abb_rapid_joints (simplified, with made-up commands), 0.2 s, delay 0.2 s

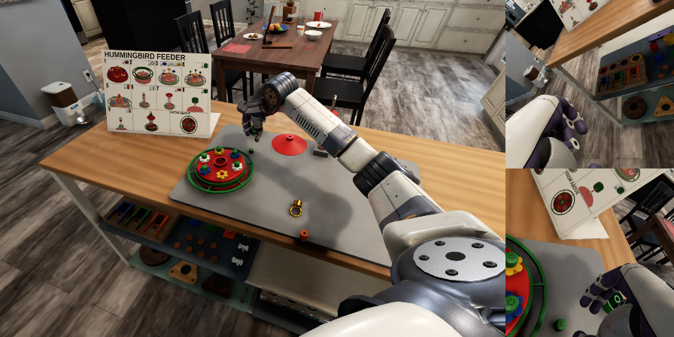R joints 48 47 -29 82 48 -74 14, 663 -397 86, 0 0 -100, 100 -1 0, 27, tips 15 25 124, 24 68 125, 7 68 125, -10 40 66, -21 39 59. L joints 61 92 -76 126 71 -36 16, 450 340 76, 8 -4 -100, -90 42 -9, 23, tips 17 -20 106, 16 -73 108, 6 -44 74, -10 -40 66, -21 -39 59. Torso joints 651. Base. Head -33 44. Camera 119 -45 547, 61 -39 -69, -54 -84 0
T_ROB_R: MoveAbsJ [47.7,47.2,-29.3,82.0,48.2,-73.6,14.4], v10, fine, tool0;
T_ROB_R: g_MoveTo 27.5;
T_ROB_R: Set_thumb [14.7,25.3,124.3];
T_ROB_R: Set_index [23.8,67.9,125.4];
T_ROB_R: Set_middle [6.5,67.8,124.9];
T_ROB_R: Set_ring [-9.6,40.4,65.6];
T_ROB_R: Set_little [-21.5,39.3,59.3];
T_ROB_L: MoveAbsJ [61.3,92.2,-75.9,125.7,71.5,-36.3,15.8], v10, fine, tool0;
T_ROB_L: g_MoveTo 23.2;
T_ROB_L: Set_thumb [16.7,-20.2,106.4];
T_ROB_L: Set_index [16.5,-73.3,107.7];
T_ROB_L: Set_middle [6.4,-43.6,73.8];
T_ROB_L: Set_ring [-9.6,-39.8,65.7];
T_ROB_L: Set_little [-21.1,-39.2,59.3];
Set_torso [651.1];
Set_base [0.0,0.0,0.0];
Set_head [-32.8,43.6];

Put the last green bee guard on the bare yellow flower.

T_ROB_R: MoveAbsJ [46.2,46.5,-29.8,82.0,46.9,-72.0,15.2], v80, fine, tool0;
T_ROB_R: g_MoveTo 27.3;
T_ROB_R: Set_thumb [14.8,25.4,124.3];
T_ROB_R: Set_index [23.7,68.3,125.5];
T_ROB_R: Set_middle [6.5,67.8,124.8];
T_ROB_R: Set_ring [-9.6,39.7,65.4];
T_ROB_R: Set_little [-21.7,39.4,59.0];
T_ROB_L: MoveAbsJ [61.3,92.2,-75.9,125.6,71.5,-36.3,15.7], v10, fine, tool0;
T_ROB_L: g_MoveTo 23.3;
T_ROB_L: Set_thumb [17.0,-20.2,106.4];
T_ROB_L: Set_index [16.4,-73.2,107.6];
T_ROB_L: Set_middle [6.4,-43.6,73.9];
T_ROB_L: Set_little [-21.0,-39.4,59.1];
